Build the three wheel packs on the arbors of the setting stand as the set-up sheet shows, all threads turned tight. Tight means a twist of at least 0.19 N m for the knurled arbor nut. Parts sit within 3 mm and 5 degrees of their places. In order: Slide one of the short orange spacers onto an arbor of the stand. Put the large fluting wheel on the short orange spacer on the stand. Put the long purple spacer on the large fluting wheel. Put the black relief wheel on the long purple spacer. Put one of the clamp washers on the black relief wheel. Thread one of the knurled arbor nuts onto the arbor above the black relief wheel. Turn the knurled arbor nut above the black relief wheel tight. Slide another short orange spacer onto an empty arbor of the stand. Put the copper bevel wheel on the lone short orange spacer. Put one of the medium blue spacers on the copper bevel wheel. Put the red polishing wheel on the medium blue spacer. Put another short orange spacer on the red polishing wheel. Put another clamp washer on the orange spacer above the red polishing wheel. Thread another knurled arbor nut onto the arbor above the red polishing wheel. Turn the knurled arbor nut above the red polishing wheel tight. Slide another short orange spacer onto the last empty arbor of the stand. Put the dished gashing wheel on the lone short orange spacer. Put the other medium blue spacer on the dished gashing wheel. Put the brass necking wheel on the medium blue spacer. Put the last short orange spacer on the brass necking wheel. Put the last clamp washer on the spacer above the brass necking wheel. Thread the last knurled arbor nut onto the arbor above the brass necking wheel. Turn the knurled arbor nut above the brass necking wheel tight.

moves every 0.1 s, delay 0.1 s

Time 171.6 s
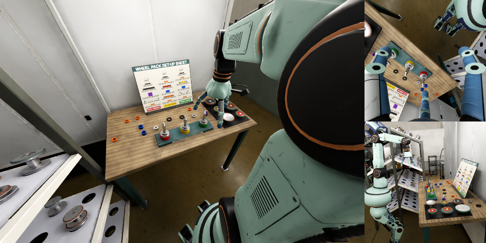C544 R530588352500600499419500441142t500418647i571541647m429541647e531512267 E464544

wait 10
B503498499
B509494495
B518488490
B528481485
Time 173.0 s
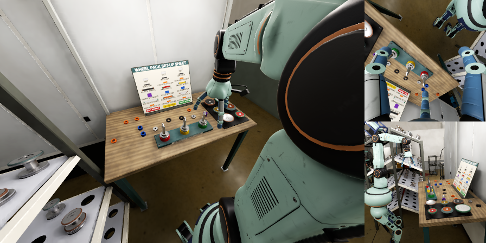C543 R530587352500600500419500441142t500418647i571541647m429541647e531512267 E464544

B536475481
B541471478
B546468475
B549466474
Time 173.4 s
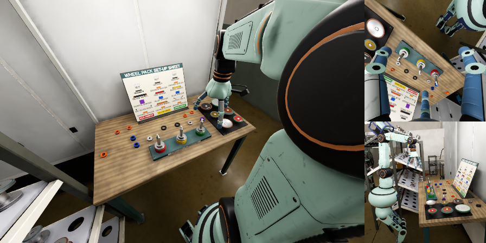C544 R530588352500600500419500441142t500418647i571541647m429541647e531512264 E464544

B551465473
B551464472
B548465473
B545468476
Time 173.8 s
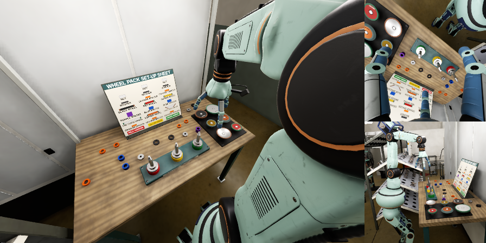C544 R530588352500600499419500441142t500418647i571541647m429541647e531512263 E464544

B541472478
B534477481
B527482485
B518488491
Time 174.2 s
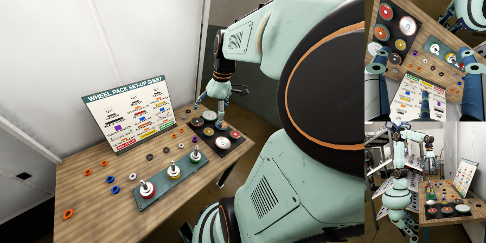C544 R530588352500600499419500441142t500418647i571541647m429541647e531512264 E464544

B509494495
hold
hold
hold
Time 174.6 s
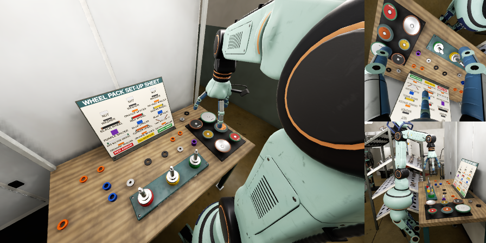C544 R530588352500600499419500441142t500418647i571541647m429541647e531512267 E464544

hold
R498501501t500501500i499500500m501500500
R490505498t500512500i490494500m510494500
R479511496500501500500
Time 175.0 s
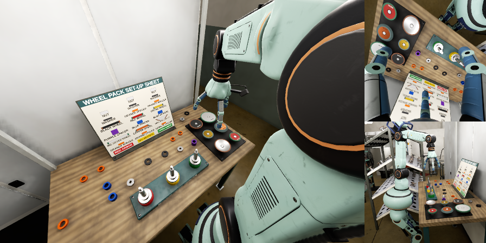C544 R529588352500600499419500441142t500419647i570540647m430540647e531512267 E464544

R468516495500502500500t500510499i491495499m509495499
R461520494500502500500t500507499i491495499m509495499
R458522493500502501500t500506500i490495500m510495500
R456523492500502501500t500505500i490494500m510494500
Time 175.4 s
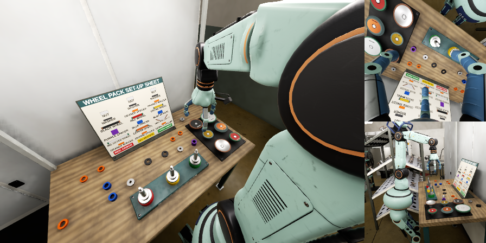C544 R515596349501600499418501443114t500434646i556532646m444532646e532512267 E464544

R455523492500502501500t500506500i489494500m511494500
R456523492500502501500t500507500i490494500m510494500
R455523492500503501500t500508500i490494499m510494499
R456523493500503501500t500509500i490494495m510494495
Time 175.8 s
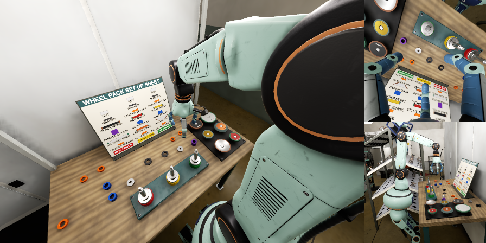C544 R495606346501600500416501446089t500442646i543525647m457525647e530513272 E464544

R456523493t500509500i490494491m510494491
R456523493500502502500t500509500i489494488m511494488
R455523492500503502500t500512495i496497494m504497494
R456523492499502501500t500512491i497498495m503498495
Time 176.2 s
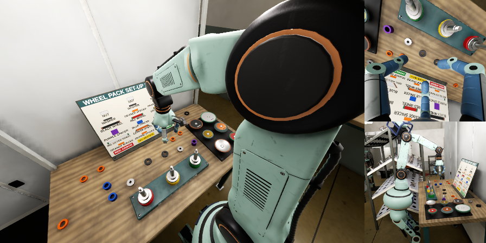C544 R476616343501600500414501449060t500453646i529517636m471517636e524515281 E464544

R457523493499502501500t500511489
R456523493500502501500t500509494i496498498m504498498
R456523493500502501500t500510499i488493494m512493494
R455524493500503501500t500499501i500500499m500500499
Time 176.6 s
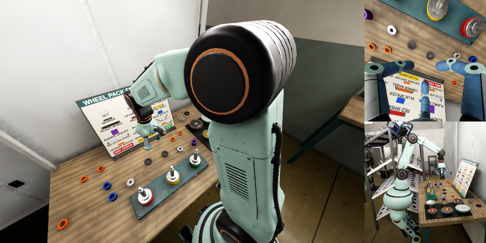C544 R457626339501600499413501451046t500468636i526515633m474515633e513519288 E464544

R456523493t500499497i502502501m498502501
R457523493500502501500t500497497i506504503m494504503
R456523493500503501500i503502501m497502501
R456523493t500500498
